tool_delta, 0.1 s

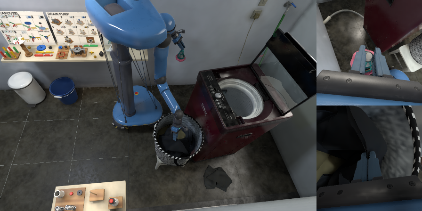R 235 1341 522, -2 84 -54, -57 -45 -69, 6. L 312 1087 1323, 64 71 -30, -43 1 -90, 20. Base. Camera 2002, 6 85 53, 100 -7 0

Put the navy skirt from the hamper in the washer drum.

R516509468503505503495 L500500500500500500481 B500500500
